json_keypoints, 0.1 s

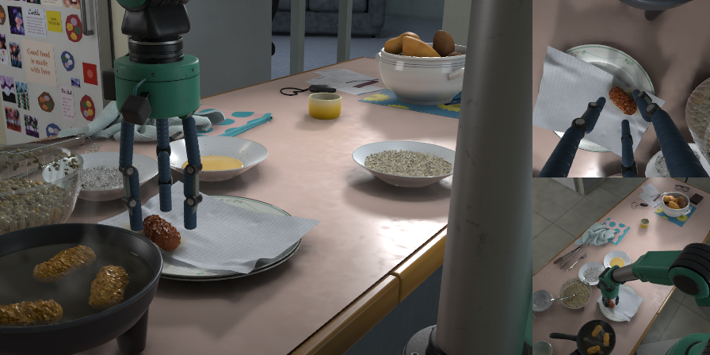R 450 406 51, 0 0 -100, -45 89 0, 61. Camera -374 395 402, 93 -14 -35, -14 -99 1
{"arm": {"points": [450.1, 405.8, 170.6, 468.2, 369.4, 50.6, 431.7, 442.2, 50.7]}}

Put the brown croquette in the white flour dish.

{"arm": {"points": [450.0, 405.7, 154.3, 467.9, 369.4, 34.2, 432.0, 442.5, 34.3]}}
